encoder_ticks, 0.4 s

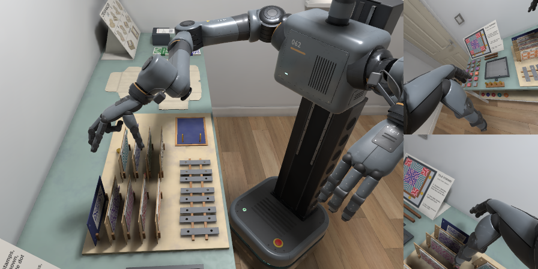R joints 69 49 -63 91 40 -71 91, 740 -124 279, 22 21 -95, 90 -43 11, 96, tips 17 -13 122, 29 106 123, 6 107 125, -13 40 67. L joints 21 65 17 129 68 -105 34, 488 352 402, 0 0 -100, -100 0 0, 96, tips 17 13 122, 29 -106 123, 6 -107 125, -18 -107 121. Torso joints 638. Base. Camera 924 459 814, -48 -59 -65, -80 60 3
2834,2600,1329,3079,2505,1240,3088,96,17,-13,122,29,106,123,6,107,125,-13,40,67,2284,2792,2241,3517,2822,857,2439,96,17,13,122,29,-106,123,6,-107,125,-18,-107,121,638,0,0,2048

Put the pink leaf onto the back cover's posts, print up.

2847,2594,1319,3075,2559,1177,3161,96,17,-13,122,29,106,124,6,107,125,-13,40,67,2285,2793,2241,3517,2822,856,2439,96,17,13,122,29,-106,123,6,-107,125,-18,-107,121,637,0,0,2048
